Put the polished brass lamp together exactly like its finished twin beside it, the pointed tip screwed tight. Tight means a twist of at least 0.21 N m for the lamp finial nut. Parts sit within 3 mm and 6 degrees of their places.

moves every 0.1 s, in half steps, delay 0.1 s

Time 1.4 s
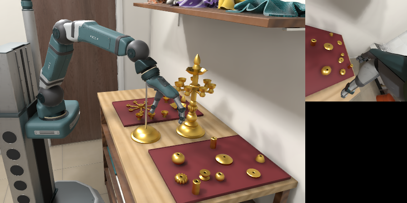C523 R520596447499600499585500447096t515488623i521606624m504606625e419537507

hold
B495500500
B481500500
B466500500
B458500500
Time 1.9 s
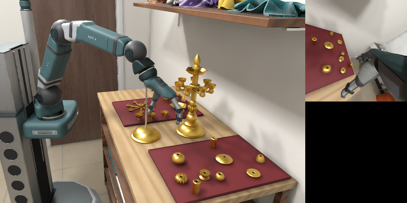C523 R516596447499600499585500447096t515488623i521606624m504606625e416537507

B461500500
B474500500
hold
hold
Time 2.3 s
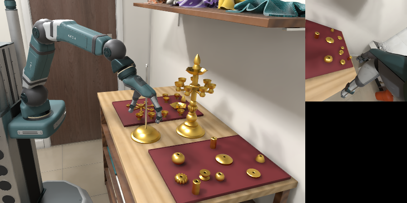C523 R500595446500600499585500447096t515488623i521606624m504606625e401537506

hold
hold
hold
hold
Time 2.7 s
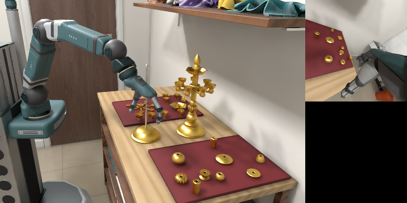C523 R501596446500600499585500447096t515488623i521606624m504606625e401537506

hold
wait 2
Ri498500500m500487500
Ri496500500m500461491
Ri495500500m501444468
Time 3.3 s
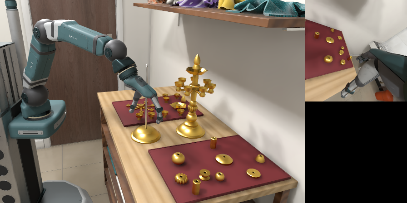C523 R501596446499600499585500447096t515488623i521606624m504606625e401537506

Rm502455454
Ri498500500m502479461
Rm501495480
hold
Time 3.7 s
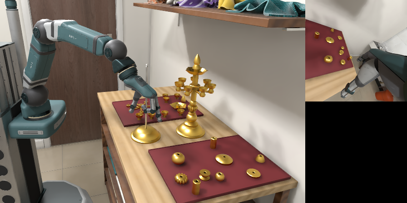C523 R501596446499600499585500447072t515488623i516604624m506545581e401537506

hold
R505494517t500509501i500491501
R514488538502498498500t500511501i500489501
R521482565503496495500t500514501i500486501
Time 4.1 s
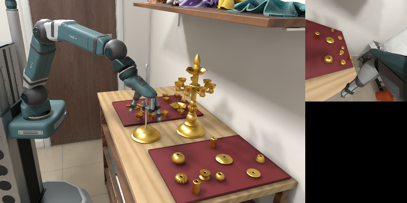C523 R502595447500600500585500447068t515490624i516603625m506544575e401536507

R529476584505494493500t500512500i500487500
R533474597507492493500t500513500i500487500
R537474603507492495500t500504500i500496500m500500499
R537476607507492495500t501517499i501484499m500500497
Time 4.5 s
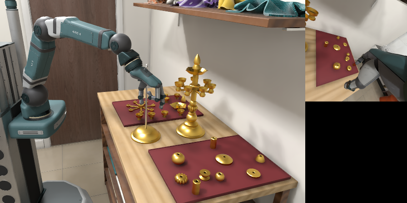C523 R507591463504600503587498451042t515507624i516584625m506544575e399534512

R537476607509492492500t500504500i500497500m500500499
R536478609509492492500t499500500i500499500m500500501
R534480610509492494500t499497500i499505500
R532484610509490494500
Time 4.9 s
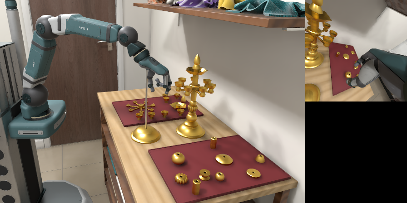C523 R515586485509599509590496456031t515515624i516578625m506544574e399534517

R526486611509490494500
R509486610509492494500
R493490609509492496500
R476494609511492496500
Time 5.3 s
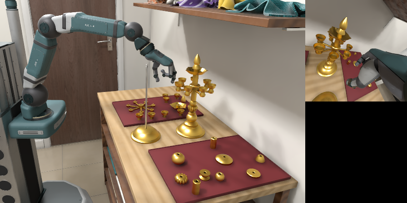C523 R520583508512598515592495462033t515514624i515580625m506544574e398533522

R468500608511494496500
R467510604511494496500
R474524597511492496500
R486540586510494498500
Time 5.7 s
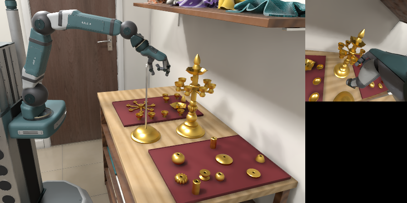C523 R515582527514596522594495465033t515514624i515580625m506544574e391530527

R501554575510496498500
R517570566510498498500
R528586560510500498500
R537594552512502498500
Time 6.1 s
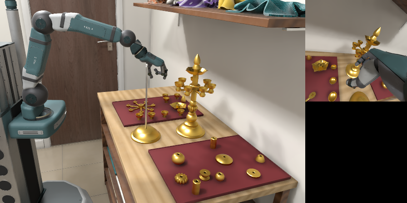C523 R514594546515594530595495469033t515514624i515580625m506544574e391530529

R539598543512504498500
R539600535510504498500
R542600528510506498500
R547594521510508498500
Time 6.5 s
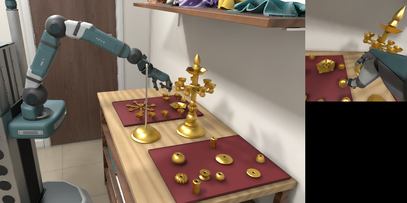C523 R522614556516591537594497466033t515514624i515580625m506544574e404535532

R552588514509508496500
R562576502509510496500
R566564491508510498500
R555544487506508499500
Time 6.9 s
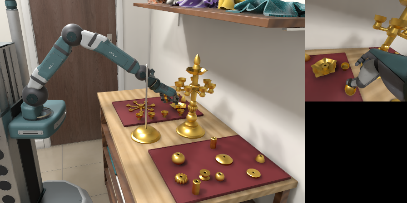C523 R534633559520588542592498461033t515514624i515580625m506544574e420545535

R537528491504506497500
R519510492504504497500
R507504495
hold
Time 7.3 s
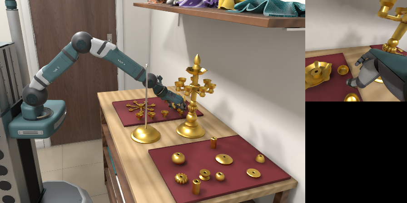C523 R542640558523587544590499456033t515514624i515580625m506544574e428552535

hold
hold
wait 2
R509504515500498500500
R518508531500496500500
